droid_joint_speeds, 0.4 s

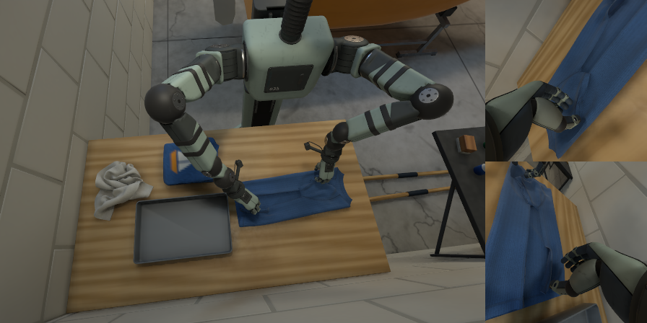R joints 125 30 15 114 -5 4 -70, 474 -154 91, 1 0 -100, 64 77 1, 36, tips 12 15 104, 18 64 105, 3 64 105, -11 64 102. L joints 115 23 41 133 49 31 6, 380 142 62, -21 0 -98, -98 2 21, 22, tips 13 -22 104, 18 -57 105, 3 -57 105, -11 -57 103. Torso joints 753. Base. Camera 636 -225 982, -35 7 -94, 11 99 3

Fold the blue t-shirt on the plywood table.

[-0.08, -0.06, -0.01, -0.29, -0.11, -0.43, -0.26, 0.50, 0.000, -0.004, 0.000, 0.000, 0.003, 0.000, 0.000, 0.003, 0.000, 0.000, 0.002, 0.000, -0.03, -0.08, 0.18, -0.06, -0.17, 0.03, -0.57, 0.67, 0.000, 0.004, 0.000, 0.000, -0.006, 0.000, 0.000, -0.006, 0.000, 0.000, -0.007, -0.002, 0.003, 0.000, 0.000, 0.000]
